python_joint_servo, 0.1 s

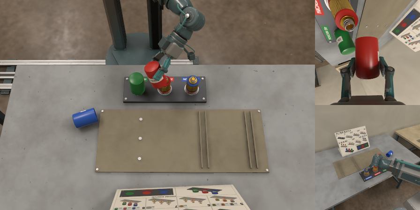R joints -34 88 12 11 -54 -81 -63, 577 134 178, 56 -59 -59, 83 37 41, 58. Torso joints 698. Base. Camera 1167 167 1167, -42 -2 -91, 0 100 -2
arm.servo_j([-0.590, 1.529, 0.012, 0.011, -0.944, -1.413, -1.098])
arm.gripper.move(0.058)
torso.move(0.698)
base.move(0.000, 0.000, 0.000)

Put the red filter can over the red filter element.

arm.servo_j([-0.671, 1.499, 0.019, 0.018, -1.008, -1.494, -1.328])
arm.gripper.move(0.049)
